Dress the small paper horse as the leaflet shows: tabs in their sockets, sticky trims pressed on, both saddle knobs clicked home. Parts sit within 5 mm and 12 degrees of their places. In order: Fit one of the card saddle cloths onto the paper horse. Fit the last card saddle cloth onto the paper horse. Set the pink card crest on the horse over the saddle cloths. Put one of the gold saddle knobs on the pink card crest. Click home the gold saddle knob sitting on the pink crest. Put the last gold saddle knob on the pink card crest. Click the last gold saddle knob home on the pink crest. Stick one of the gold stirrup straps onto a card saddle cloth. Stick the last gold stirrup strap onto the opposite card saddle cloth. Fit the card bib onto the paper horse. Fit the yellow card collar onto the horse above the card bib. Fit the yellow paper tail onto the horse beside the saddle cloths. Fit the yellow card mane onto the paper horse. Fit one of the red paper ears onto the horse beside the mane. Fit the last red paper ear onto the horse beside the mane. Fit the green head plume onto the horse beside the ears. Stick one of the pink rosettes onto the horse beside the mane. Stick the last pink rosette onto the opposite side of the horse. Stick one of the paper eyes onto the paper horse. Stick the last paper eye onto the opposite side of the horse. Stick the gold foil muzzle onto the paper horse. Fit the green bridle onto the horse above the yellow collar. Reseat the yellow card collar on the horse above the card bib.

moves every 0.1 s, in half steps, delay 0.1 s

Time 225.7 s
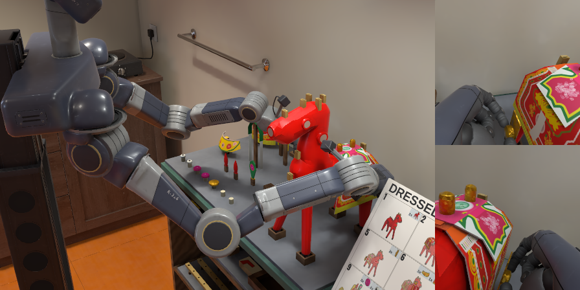C526 R588673525496587550584476549006t517532606i518561609m506545562r490543556l478542551e497660470 L566672560532570436413494450007t518469606i518438609m507455562r490457556l478458551e466664622

L506498487
R498498501
L498498501
hold
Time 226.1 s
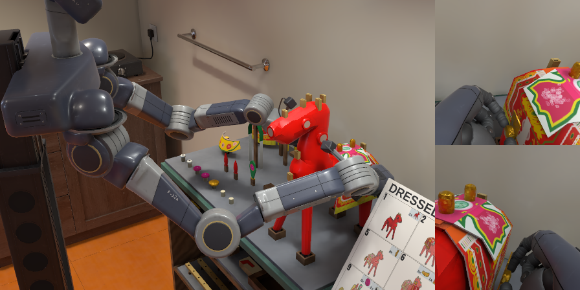C526 R588673525496587550584476549006t517532606i518561609m506545562r490543556l478542551e497660470 L569672556532569436414493450007t518469606i518438609m507455562r490457556l478458551e468663619

Rt502507498i502489493 Lt499493496
R495498503502496494500 L497500495504500495500
R494496507503494488500 L499498489507500491500
R493498509503496490500 L500498485504500493500
R493498509 L501498490
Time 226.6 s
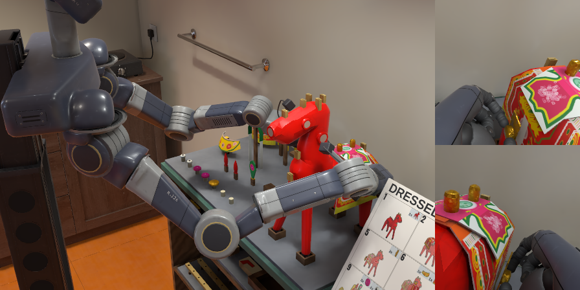C526 R588673525498586551581472551007t517532606i518561608m506545562r490543556l478542551e496661470 L569672555535570437414497450007t518469606i518438609m507455562r490457556l478458551e468663618

R494498507 L502500494
R494498507 L501498496
R494498507 L501498496
R494498507 L501498496
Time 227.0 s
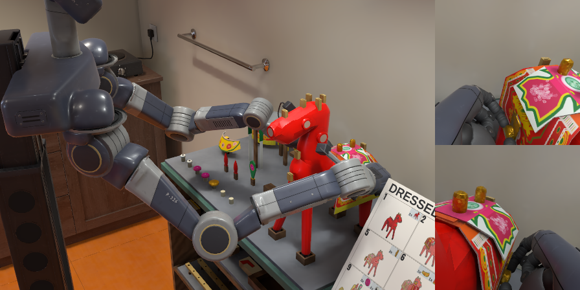C526 R587673527499586551581470551007t517532606i518561608m506545562r490543556l478542551e496662471 L570672553536570438414499450007t518469606i518438609m507455562r490457556l478458551e469663617

R495498505 L499498496
R494498507 L499498496
hold
hold
hold
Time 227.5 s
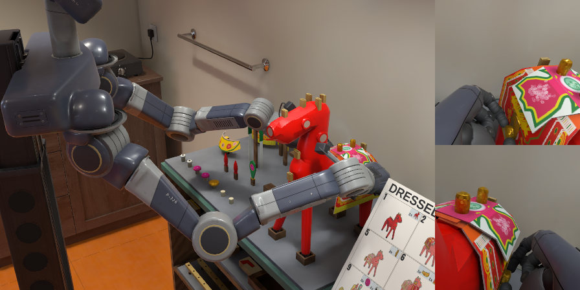C526 R587673527499586551581470551007t517532606i518561608m506545562r490543556l478542551e496663471 L570672553536570438414499449007t517469606i518438609m507455562r490457556l478458551e469663617

hold
hold
L499498496500500500500
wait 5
Rt501503499i501494497 L497498497t500496498i501505497
R495498505t501500500i500499500 L496498499t500499500i500501500
Rt500498500i500502500 Lt500502500i500499500
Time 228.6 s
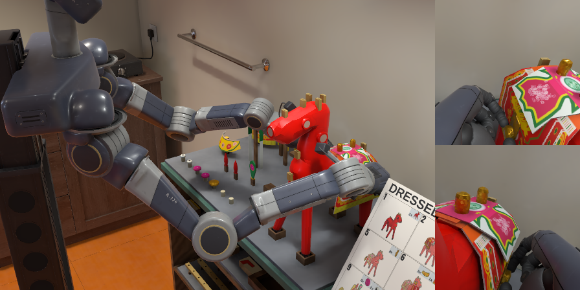C526 R587673527499586551581470551007t517532606i518561608m506545562r490543556l478542551e496663471 L570672553536570438414499449007t517469606i518438608m507455562r490457556l478458551e469663617

Rt500497500i500503500 Lt500503500i500497500
Rt500495501i500504499 Lt500505501i500496500
R498498501t500492500i499509499m500499503r500499502l500499501 L498498501t500508501i499491499m500501503r500501502l500501501
R495490495t500494501i499509499m500499506r500496504l501498505 L493496509t500506500i499491499m500501507r500504504l501502505
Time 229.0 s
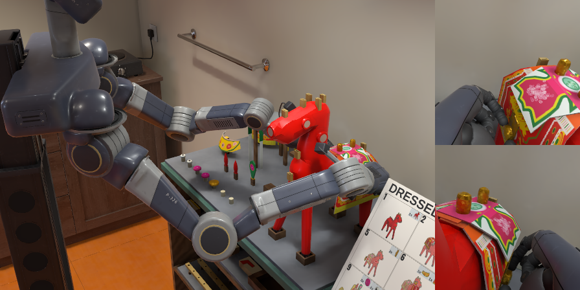C526 R586673527499586551581471551012t517528607i518565608m506545562r490543556l478542551e496663471 L570672553536570438414499449013t517473607i518435608m507455562r490457556l478458551e469663617

R492480485t500497499i499508499m500500507r500499505l500499504 L487492517m500502507r500501505l500501504e494500515
R477476477i500502500m500500506r500499503l501498504 L482490528i500499500m500501507r500501503l501502504e489500524
R462478473i500499500m500500506r500501505l501499504 L478488533m500500505r500499504l501501504
R458484473l501499504 L478488533m500499504l501501504
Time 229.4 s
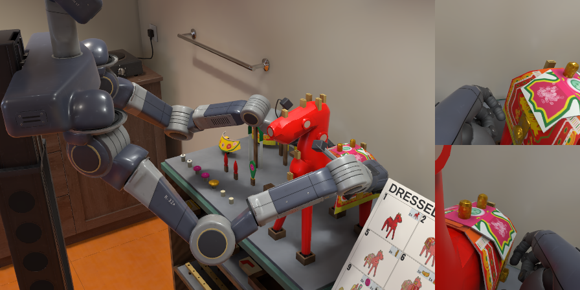C526 R583669524499586551581470551021t517523606i517573607m506544570r490541561l478540555e495663469 L568671557536570438414499449020t517478607i517428608m507457571r490459561l478461555e468663620

R460486478m500500503e479514478 L482490528i500501500r500499503l500499503
R476492489r500500502l500500502 L489494516t500499500r500500502l500500502
L496498505
R498498499r500499501 Lr500501501
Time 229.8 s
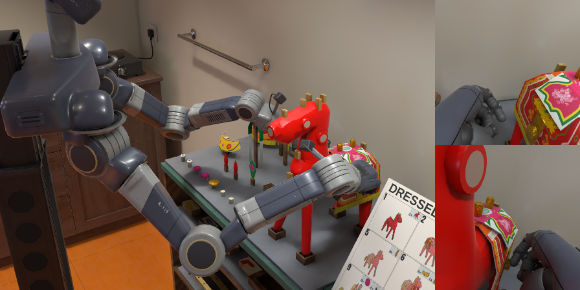C526 R577667520499586551581470551020t517523606i517572607m506544574r490541565l479539559e490667464 L565669562536570438414499449020t517478607i517429608m507456574r490459564l478461559e465665623

R498498499r500499501 Lr500501501
hold
Lt500504505i499493504m499499505r500500502
Lt500520513i499474507m498488524r500501512l501501505
Lt500539512i502454503m497454540r497477541l499493529
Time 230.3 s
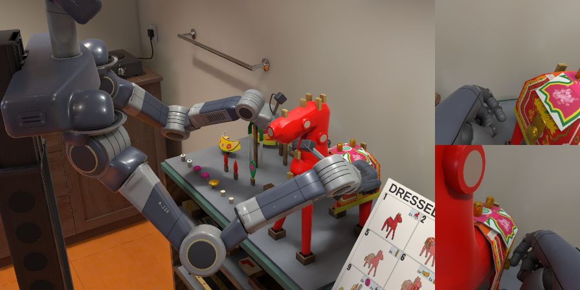C526 R577667520499586551581471551020t517523606i517572607m506544574r490540566l479539560e490667464 L565669562536570438414499449021t517477607i517428609m506456575r490460566l478461560e465665623

Lt497551497i504454496m498423530r496435546l494459545
Lt497541489i505469493m499425510r497414526l488422526
Lt496523487i503484494r500429499l490424499
Lt500508492l495453482
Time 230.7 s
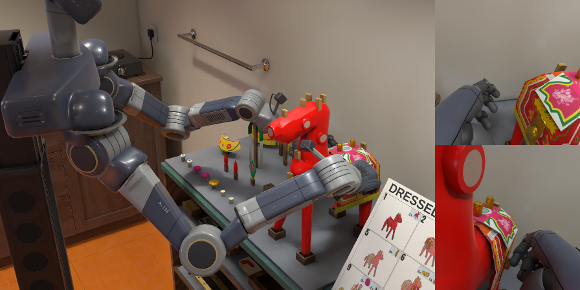C526 R577667520499586551581471551020t517523606i517572607m506544574r490540566l479539560e490667464 L565669562536570438414499449096t516522617i519381611m503400616r487423614l475443600e465665623

Lr501489493l501483485
R496496501 L496498501t502496503i501503503m500504504r500504504l504500501
R488486497502498501500 L491496508504502499500i500505505r500504504l503502502
R481476493 L487492517509506496500t500496504i500505504m500505504r500504504
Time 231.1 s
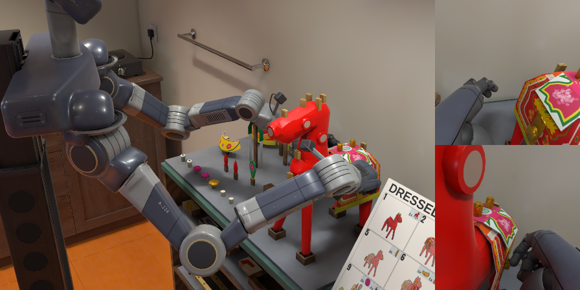C526 R577667520499586551581471551020t517523606i517572607m506544574r490540566l479539560e490667464 L565669562536570438414499449096t515536607i521371608m504371609r487371605l470378587e465665623

R476468489502498501500 L478488525516512494500t500496503i500506504m500506504r500505504l501502502
R473464486502498501500 L472486534523516494500t500497503i500505504
R469460485504498501500 L467484545527516493500t500497503
R466454480505498504500 L464484552529518492500t500497502e474484547
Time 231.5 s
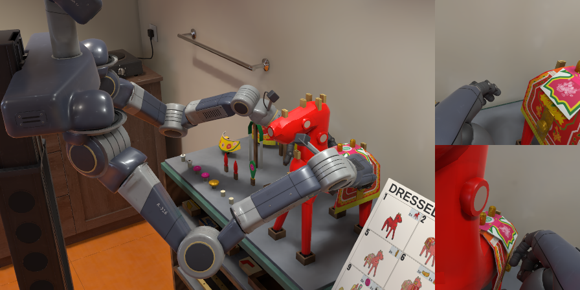C526 R572661517498585552580470552020t517523606i517572607m506544574r490540566l479539560e489667462 L561667567534576444410508457096t515530612i521378613m504378615r487378612l472382591e462664628

R459446470507498506500 L463488556529520492500t500499500
R454438456510498507500 L465490559529520492500t500497501i500503501m500502501
R452436441515502513500 L465492559531520492500t499500500i500501500m500499500
R456436427518506518500 L464494560531520492500t501497502i500503501m500502501
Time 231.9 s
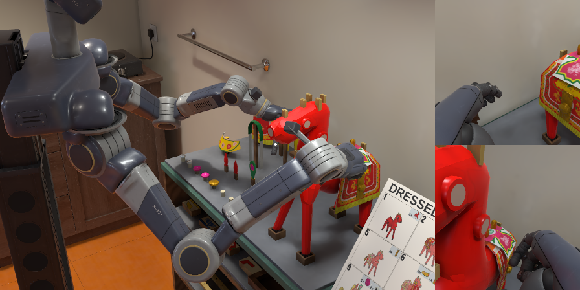C526 R564650511494582557581470551020t517523606i517572607m506544574r490540566l479539560e488665458 L553665580532585457406522473096t514527614i521380616m504380616r487379613l472383592e455662638

R462442414521508521500 L464496562531520492500t501501500i500498499m500499500e454482543
R466450407523510523500 L463498564531520492500e453480543
R471458404524512524500 L463500564531520492500e450484538
R477462406524512524500 L465500565531518492500e449486533
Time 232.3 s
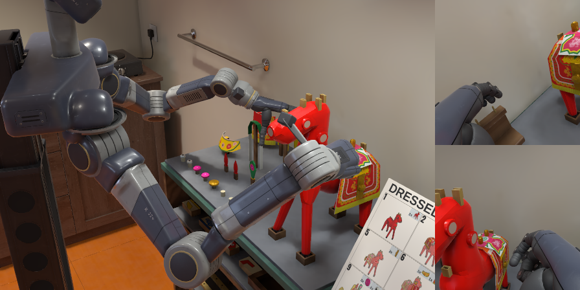C526 R555637493487571570588475541020t517523606i517572607m506544574r490540566l479539560e485663451 L546665594532591474405532494096t515526615i521381615m504380616r487379613l472383592e444659647

R480468415523512523500 L465500565532518490500e446484530
R483474429519510520500 L465500565530518490500e444484528
R488482447513508514500 L467502565531518492500
R491488466508506509500 L469504566531518492500
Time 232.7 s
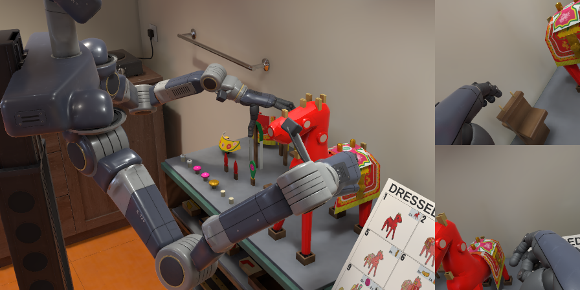C526 R551629475484555582594485529020t517523606i517572607m506544574r490540566l479539560e483659445 L539665609537593491409538515096t515527615i521380615m504379616r487379613l472383592e432656654

R494494484 L473504567532518490500
R497498497502500501500 L475504568532518490500
R498498501 L478506569532518490500e452478514
L483508568532518490500e455480512
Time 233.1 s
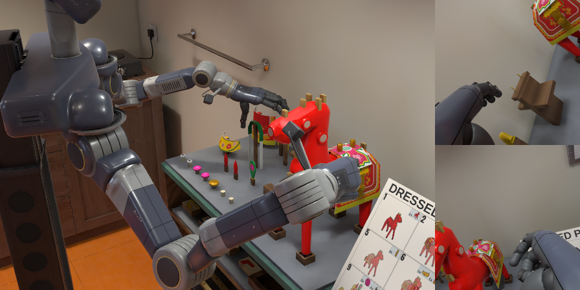C526 R550627470484551585596487526020t517523606i517572607m506544574r490540566l479539560e482659443 L533666624543590508415538537096t515527615i521380615m504379616r487379613l472383592e420653658

L485508567532516488500e460486507
L485510567532516490500
L488510565532518490500
L488514563532518488500
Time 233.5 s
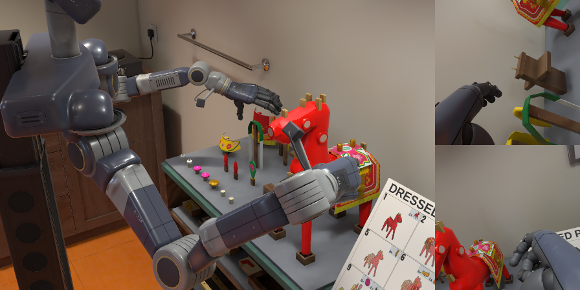C526 R550627470484551585596487526020t517523606i517572607m506544574r490540566l479539560e482659443 L530668640552582523424533556096t515527615i521380615m504379616r487379613l472383592e410649660

L489516559532516488500
L490518557532516488500
L491522554534516489500
L492526550534516491500
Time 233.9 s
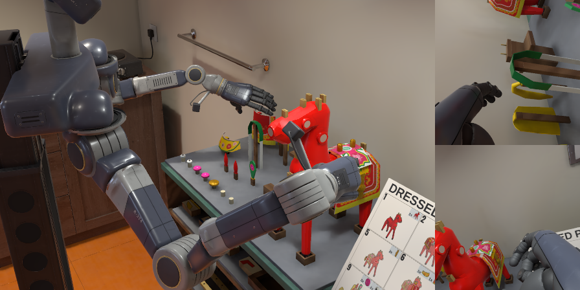C526 R550627470484551585596487526020t517523606i517572607m506544574r490540566l479539560e482659443 L529671654563570534435523572096t515527615i521380615m504379616r487379613l472383592e405652658

L494530544534516491500e494526484
L494532542532514488500e497528482
L499532539530512490500
L505530535525510493500
